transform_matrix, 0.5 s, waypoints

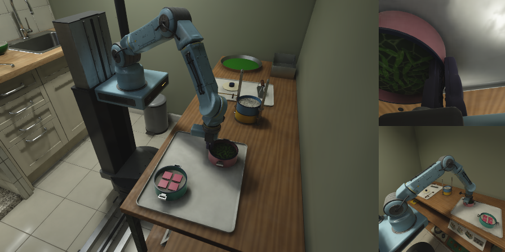R 582 -276 53, 0 0 -100, -100 -4 0, 3. Camera 725 -915 659, -27 74 -61, 94 34 0
matrix: 0.037 -0.999 0.005 0.582 -0.999 -0.037 0.000 -0.276 0.000 -0.005 -1.000 0.053; gripper: 0.003

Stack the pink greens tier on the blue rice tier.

matrix: 0.338 -0.941 0.013 0.595 -0.941 -0.338 0.001 -0.233 0.004 -0.012 -1.000 0.197; gripper: 0.000
